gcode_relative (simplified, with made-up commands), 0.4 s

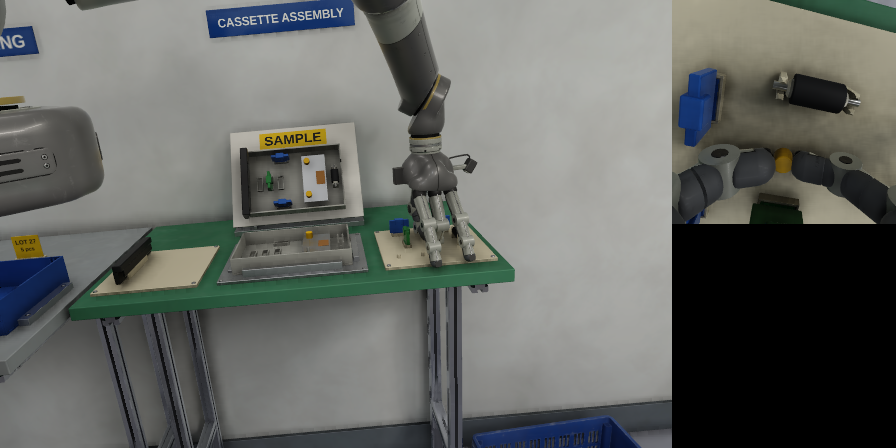R 737 18 5, -1 -2 -100, -48 -88 2, 10, tips 0 -18 157, 30 113 166, 0 15 160, -30 109 168. Base. Camera 48 -560 338, 59 75 -31, 76 -64 -8

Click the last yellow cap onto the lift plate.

G91 G1 X-18.8 Y9.5 Z41.0 A-0.2 B0.0 C5.2 S0.0
M100 (index) 0.0 -2.6 2.0
M100 (middle) 0.0 -1.0 -0.7
M100 (ring) 0.0 -1.0 0.6
